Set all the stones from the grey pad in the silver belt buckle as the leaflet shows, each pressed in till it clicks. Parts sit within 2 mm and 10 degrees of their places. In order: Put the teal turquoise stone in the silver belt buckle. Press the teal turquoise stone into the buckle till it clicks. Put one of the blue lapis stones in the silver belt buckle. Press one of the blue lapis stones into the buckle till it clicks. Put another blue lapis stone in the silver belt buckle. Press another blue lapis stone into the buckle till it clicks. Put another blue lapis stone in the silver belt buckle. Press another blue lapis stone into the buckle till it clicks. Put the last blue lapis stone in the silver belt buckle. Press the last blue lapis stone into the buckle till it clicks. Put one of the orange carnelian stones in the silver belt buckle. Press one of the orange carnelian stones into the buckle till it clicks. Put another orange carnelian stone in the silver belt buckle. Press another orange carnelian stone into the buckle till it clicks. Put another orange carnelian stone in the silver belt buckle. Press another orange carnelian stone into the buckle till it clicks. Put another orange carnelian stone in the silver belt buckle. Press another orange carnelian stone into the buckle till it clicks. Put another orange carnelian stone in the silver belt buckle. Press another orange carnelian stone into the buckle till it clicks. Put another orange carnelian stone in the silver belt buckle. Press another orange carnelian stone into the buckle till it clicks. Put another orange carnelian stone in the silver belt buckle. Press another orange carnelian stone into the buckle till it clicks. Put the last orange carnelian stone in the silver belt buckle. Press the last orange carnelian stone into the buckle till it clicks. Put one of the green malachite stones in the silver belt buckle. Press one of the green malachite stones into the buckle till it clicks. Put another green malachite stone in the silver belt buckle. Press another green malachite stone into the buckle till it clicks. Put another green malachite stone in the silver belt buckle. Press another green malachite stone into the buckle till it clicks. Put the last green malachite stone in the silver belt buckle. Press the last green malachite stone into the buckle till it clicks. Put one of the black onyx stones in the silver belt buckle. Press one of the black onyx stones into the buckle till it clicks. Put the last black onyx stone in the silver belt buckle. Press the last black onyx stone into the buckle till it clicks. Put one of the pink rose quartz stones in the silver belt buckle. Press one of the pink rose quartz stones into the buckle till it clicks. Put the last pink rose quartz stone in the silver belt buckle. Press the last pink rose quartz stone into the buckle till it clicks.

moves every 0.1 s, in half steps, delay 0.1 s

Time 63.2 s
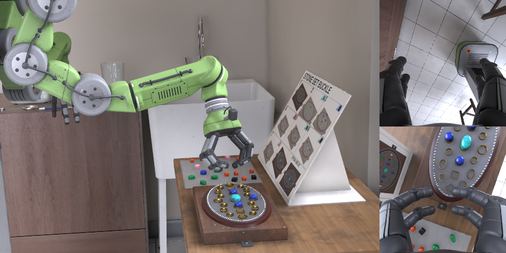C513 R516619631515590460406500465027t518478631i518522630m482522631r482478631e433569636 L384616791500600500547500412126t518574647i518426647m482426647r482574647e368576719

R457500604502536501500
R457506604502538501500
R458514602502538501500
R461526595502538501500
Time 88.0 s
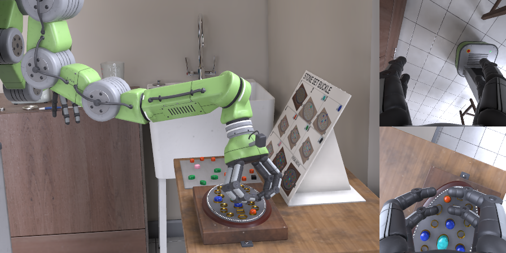C513 R528620574519591462411500455019t518482631i518517630m482518631r482483630e442570622 L385616791500600500547500412126t518574647i518426647m482426647r482574647e368576719

R483494607500494500500
R487498608500494500500
R488502606
R488502606502496501500
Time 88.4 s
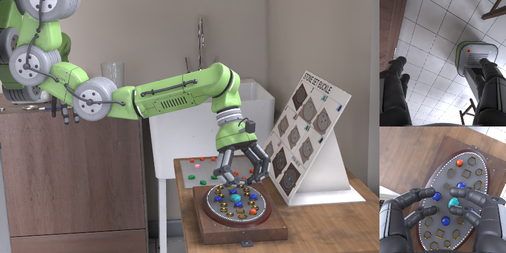C513 R525619597521590462412500452021t518481630i518519630m482518631r482482630e436571628 L384616791500600500547500412126t518574647i518426647m482426647r482574647e368576720

R487500605502494501500
R487500605502494501500
R485500607502494501500
R485500607502494501500
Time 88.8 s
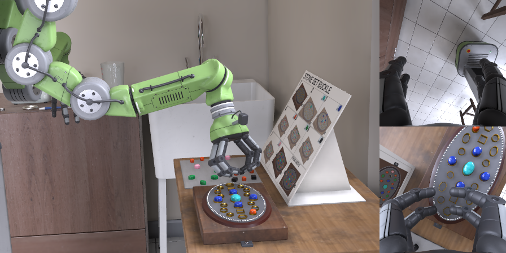C513 R523620619522590463414500448021t518481630i518519630m482518631r482482630e433572633 L384616791500600500547500412126t518574647i518426647m482426647r482574647e368576720

R485498607502494501500
R487500605502494501500
R488500604503494500500
R487500605503494500500
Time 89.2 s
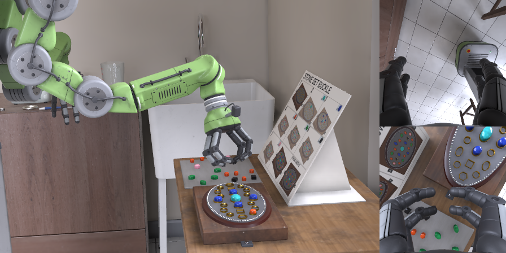C513 R520619641523590464417500445021t518481630i518519630m482518631r482482630e433571637 L384616791500600500547500412126t518574647i518426647m482426647r482574647e368576720

R487500605502494501500
R487498605500494500500
R487498605
R487498605503494500500e521484540 Le500502500
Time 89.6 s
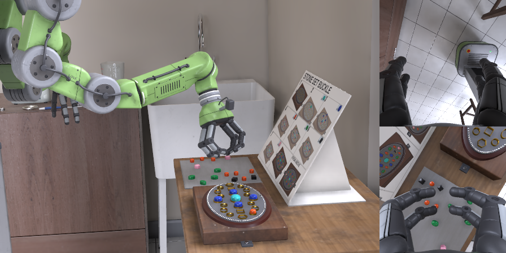C513 R518619663525590465419500442021t518481630i518519630m482518631r482482630e437570644 L384616791500600500547500412126t518574647i518426647m482426647r482574647e368576719

R487502605502494501500
R487504605502494501500
R488510604503494500500
R489518599503494500500
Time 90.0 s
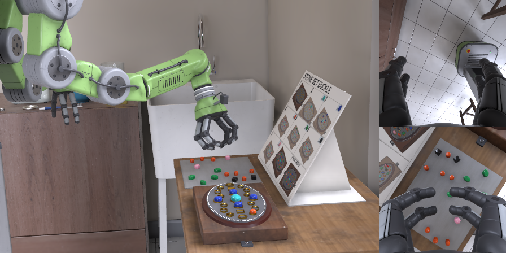C513 R515621685526590466421499439021t518481630i518519630m482518631r482482630e442567655 L384616791500600500547500412126t518574647i518426647m482426647r482574647e368576719

R489530584503494500500
R491540565503494500500
R495540537503494500500
R497534516
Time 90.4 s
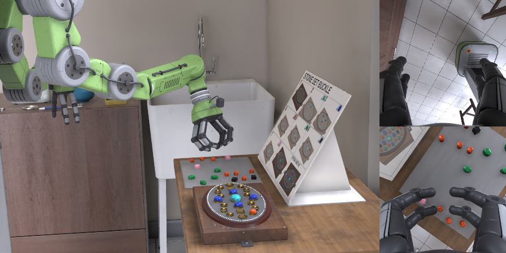C513 R514628700527590467423499436021t518481630i518519630m482518630r482482630e445567663 L384616792500600500547500412126t518574647i518426647m482426647r482574647e368576719

R499522502
hold
hold
hold
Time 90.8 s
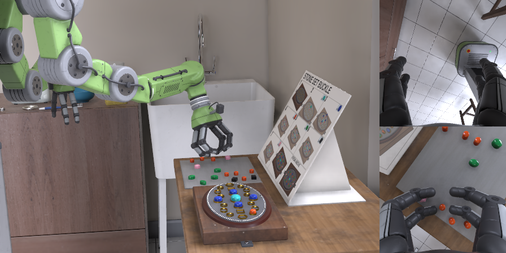C513 R513631700527591468424500435021t518481630i518519630m482518631r482482630e445568663 L384616791500600500547500412126t518574647i518426647m482426647r482574647e368576719

R500508500
R502518501
R500522500
R498518499
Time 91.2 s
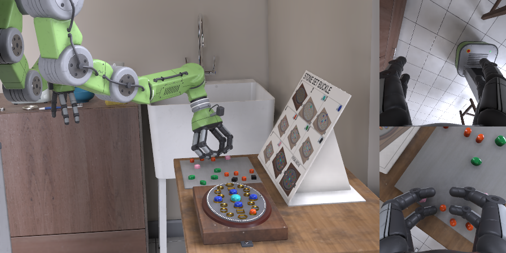C513 R514634701527591468424500435021t518481630i518519630m482518631r482482630e445569664 L384616792500600500547500412126t518574647i518426647m482426647r482574647e368576719

hold
R500502497
hold
hold
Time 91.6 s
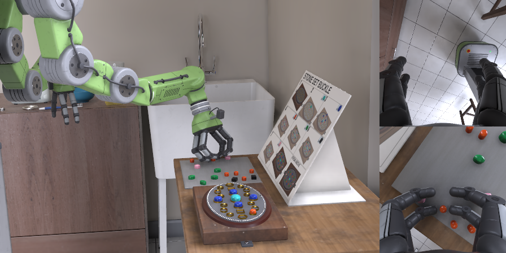C513 R514635701527591468424500435021t518481630i518519630m482518630r482482630e445569664 L384616792500600500547500412126t518574647i518426647m482426647r482574647e368576719

Rt500506500i500495500m500496500r500504500
hold
Rt500505500i500495500m500496500r500504500
Rt500503500i500496500m500496501r500504501
Rt500500499i500497498m500498499r500502499
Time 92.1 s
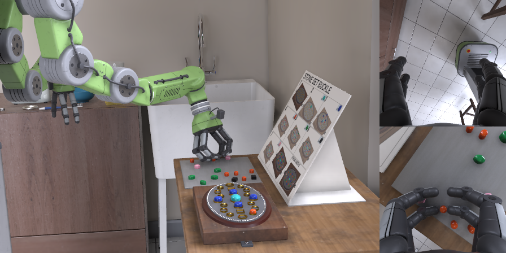C513 R514635701527591468424500435010t518487630i518514630m482514630r482486630e445569664 L384616792500600500547500412126t518574647i518426647m482426647r482574647e368576720

Rt500504497i500491495m500491496r500509496
Rt500508494i500486491m500485491r500515491
Rt500508495i500487492m500485491r500515491
Rt500504498i500494497m500487493r500513493
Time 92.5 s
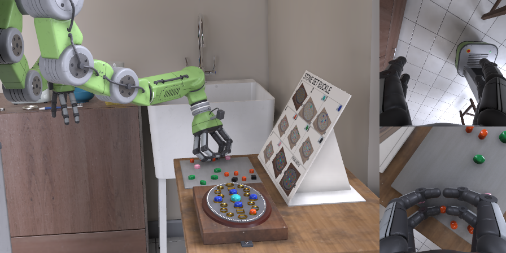C513 R514635701527591468424500435000t518492627i518505625m482512629r482488629e445569664 L384616792500600500547500412126t518574647i518426647m482426647r482574647e368576720

Rt500500501i500500501m500493496r500507496
R498494499t500496504i500506505m500499502r500501502
R500486497
R499470492i500505503
R500454482m500498500r500502500
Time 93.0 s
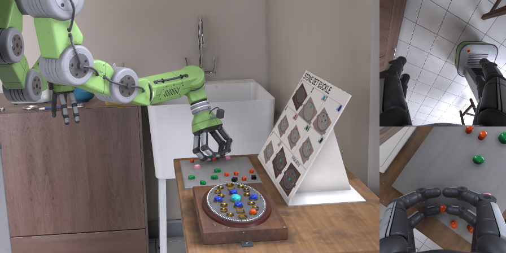C513 R514633700527591468424500435004t518489630i518510630m482513631r482487631e445569663 L384616792500600500547500412126t518574647i518426647m482426647r482574647e368576719

R500444459m500497499
R500442430r500503499
R500454408m500497499
R502470396m500497499
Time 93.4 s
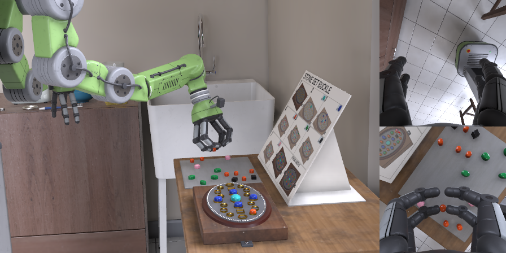C513 R514622691528591469424501435006t518488631i518511630m482513632r482487632e440568655 L384616792500600500547500412126t518574647i518426647m482426647r482574647e368576720

R501484390497500500500m500496498r500503498
R503492389r500504498
R503498389
R503500389m500496498r500504498
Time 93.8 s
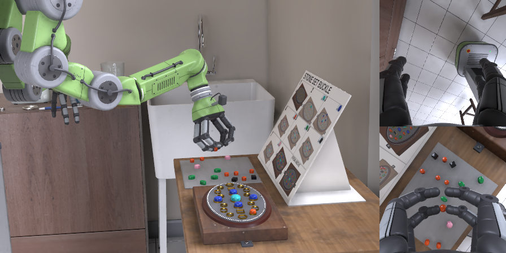C513 R514619669528591469424501435006t518488631i518511630m482512632r482488632e433570643 L384616791500600500547500412126t518574647i518426647m482426647r482574647e368576720

R500500389
R500500389r500504497
R500500392m500495497r500505497
R500500392
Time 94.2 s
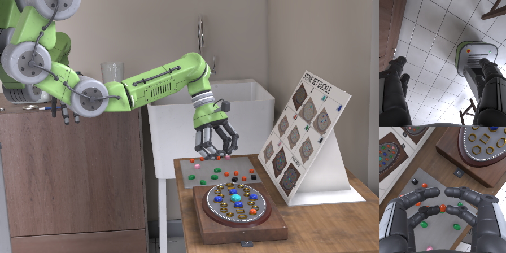C513 R515619646528591469424500435006t518488631i518511630m482512632r482488631e426572635 L384616791500600500547500412126t518574647i518426647m482426647r482574647e368576720

R500500392
R501500390m500495497
R501500390
R500500392
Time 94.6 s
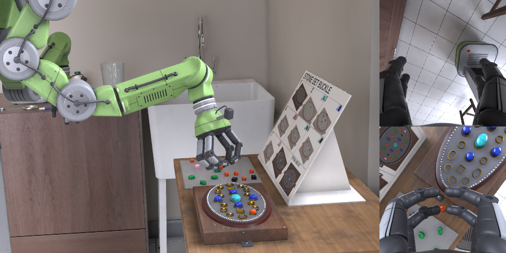C513 R515619624527591468424500435006t518488631i518511630m482512631r482488631e422573632 L384616791500600500547500412126t518574647i518426647m482426647r482574647e368576720

R500500392r500505497
R500500392
R500498392m500494497
R500498392r500506497
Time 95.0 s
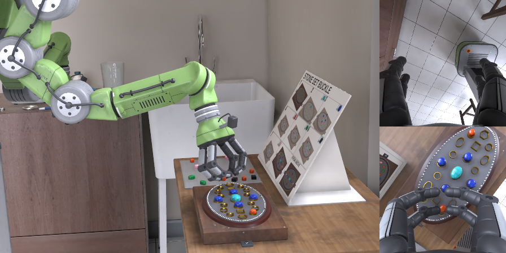C513 R516620602527591468424500435006t518488631i518511630m482512631r482488631e423573630 L384616791500600500547500412126t518574647i518426647m482426647r482574647e368576720

R501498390
R502498393
R501500398
R500502408
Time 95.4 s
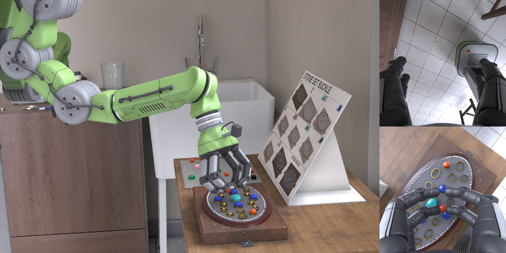C513 R516620580527591468424500435006t518488631i518511630m482512631r482488631e428573625 L384616791500600500547500412126t518574647i518426647m482426647r482574647e368576720

R500506428m500494496
R499512453
R499512473m500493496
Rr500507497
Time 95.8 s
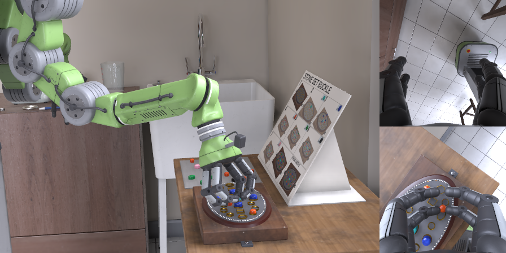C513 R516622566527591468424500435006t518488631i518511630m482512630r482488631e432573622 L384616791500600500547500412126t518574647i518426647m482426647r482574647e368576720

Rm500493497
R497500503
hold
R497504500
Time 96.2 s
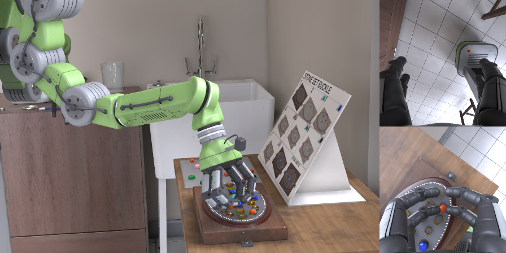C513 R516622565527591468424500435006t518488631i518511630m482512631r482488631e432573622 L384616791500600500547500412126t518574647i518426647m482426647r482574647e368576720

R498514499
R500518500
R500516500
R497510500r500508497
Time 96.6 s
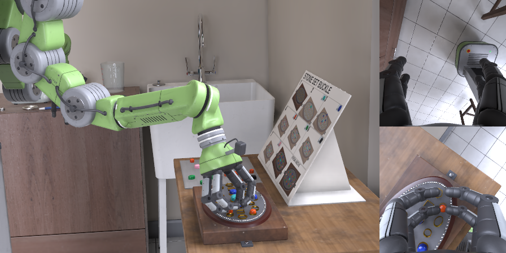C513 R517625565527591468424500435006t518488631i518511630m482512631r482488631e432574622 L384616791500600500547500412126t518574647i518426647m482426647r482574647e368576720

hold
Rm500492497
hold
hold
Rt500494500i500506500m500499497r500501497
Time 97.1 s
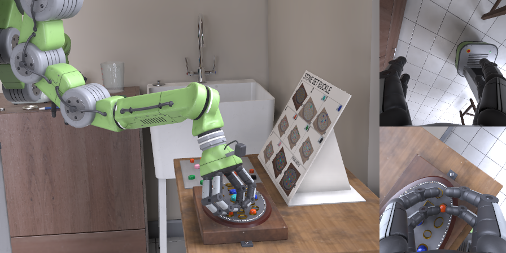C513 R517625565528591468424500435006t518488631i518511630m482512631r482488631e431574622 L384616791500600500547500412126t518574647i518426647m482426647r482574647e368576720

Rt500493500i500508500m500502497r500498497
Rt500494500m500503498r500497498
Rm500504499r500496499
Rm500504501r500496501
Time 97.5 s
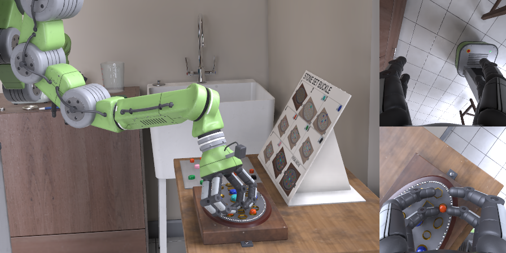C513 R516626565527591468424500435021t518481631i518518630m482515628r482485628e431574622 L384616791500600500547500412126t518574647i518426647m482426647r482574647e368576720

R500498500m500504502r500496502
hold
hold
R498494499r500498502
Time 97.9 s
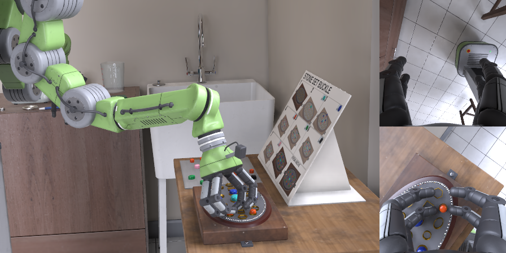C513 R516626566527591468424500435021t518481631i518519630m482518630r482483629e431574622 L384616791500600500547500412126t518574647i518426647m482426647r482574647e368576720

R498488499
R498482499
R497482500
R497486500
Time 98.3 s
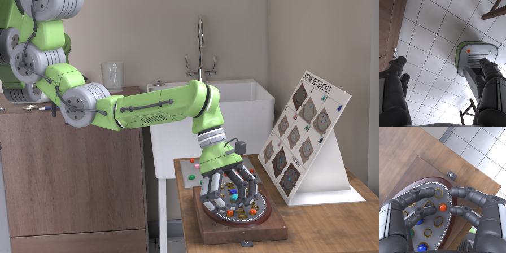C513 R516623565528591468424500435021t518481631i518519630m482518630r482481631e431573622 L384616791500600500547500412126t518574647i518426647m482426647r482574647e368576720

hold
R500496500
hold
hold
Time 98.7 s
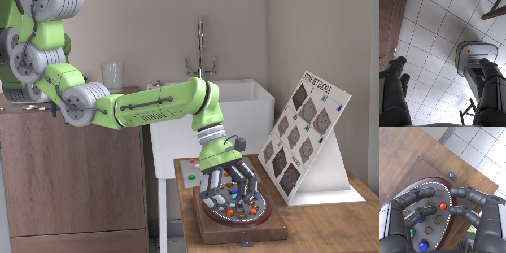C513 R517622565527591468424500435021t518481631i518519630m482518630r482481631e432573622 L384616791500600500547500412126t518574647i518426647m482426647r482574647e368576720

hold
hold
R497498500
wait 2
R497500500
hold
Rt500503500i500497501m500498501r500503500
Rt500506500i500495501m500496501r500506500
R500500497i500495500m500495500
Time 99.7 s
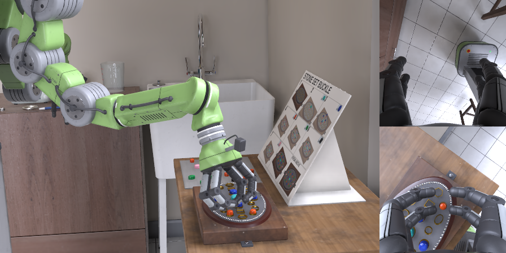C513 R516622566527591468424500435016t518484631i518517631m482517631r482483631e431573622 L384616791500600500547500412126t518574647i518426647m482426647r482574647e368576720

Rt500504500i500494500m500495500r500506500
R500500497t500503500i500494500m500495500r500506500
R500500500t500503500i500494500m500495500r500506500
Rt500503500i500494500m500495500r500506500
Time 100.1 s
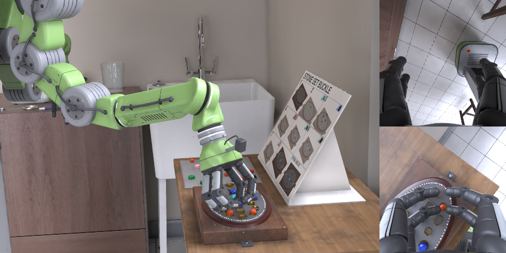C513 R517623565527591468424500435005t518489631i518510631m482511631r482491631e432573622 L384616791500600500547500412126t518574647i518426647m482426647r482574647e368576720

R497500500t500504500i500494500m500495500r500505500
R498502499t500504500m500495500
R500510497t500504499i500498499r500502499
R501518496t500502498i500496497m500496497r500504497
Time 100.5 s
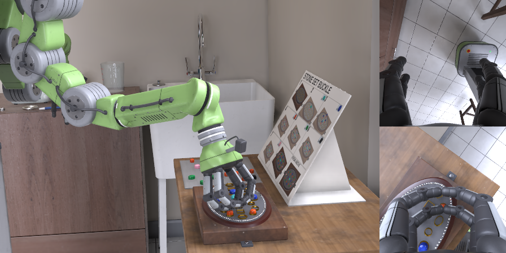C513 R517623565528591468424500435000t518492631i518506632m482507631r482494631e432573621 L384616791500600500547500412126t518574647i518426647m482426647r482574647e368576720

R501528496t500502498i500495497m500495498r500505498
R502534494
R501532496m500496500
hold
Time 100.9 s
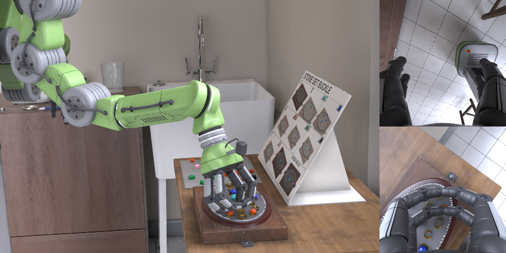C513 R517624565528590468424500435000t518492630i518505631m482507628r482495628e433574621 L383617792500600500547500412126t518574647i518426647m482426647r482574647e368576720

hold
R501514498m500496501
R503498505t500498500i500501499m500500502r500499502
R507482529t500492501i500509500m500507502r500491502
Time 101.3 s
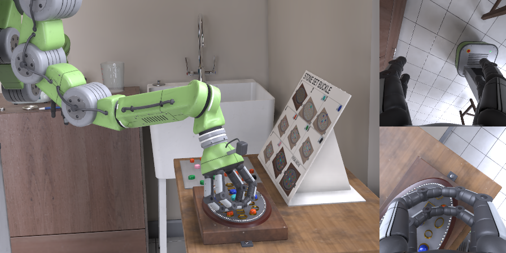C513 R517624565527591468424500435000t518492631i518505631m482508629r482495629e433573621 L384616791500600500547500412126t518574647i518426647m482426647r482574647e368576720

R513470557498498499500t500489502i500513500m500511501r500486501
R517472584t500491500i500512500
R517484599500496500500t500496499
R518494608i500503500
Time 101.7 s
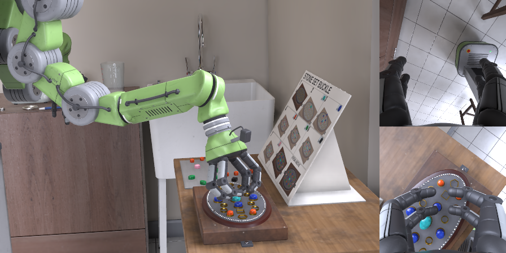C513 R521619581528591468425500434020t518481631i518518630m482518630r482482630e431573625 L384616791500600500547500412126t518574647i518426647m482426647r482574647e368576720

R519498606500496500500
R521500604
R521502604503496500500
R521500604503496500500
